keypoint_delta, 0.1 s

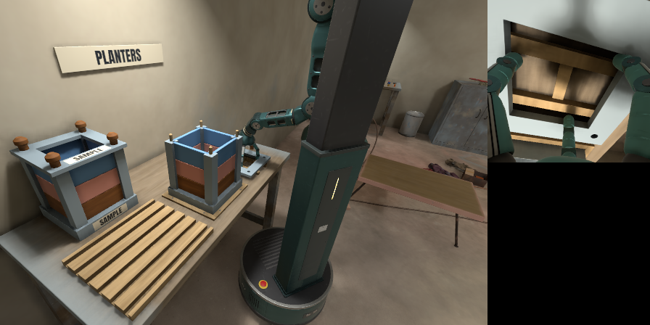R 38 607 1094, 0 100 0, 72 0 -70, 129, tips 0 -74 154, 62 36 155, -64 37 154. Base. Camera 1398, 3 50 87, 100 -6 0

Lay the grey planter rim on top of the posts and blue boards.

R500501500487500513513500487t500484494i516509494m486508495 B500500500
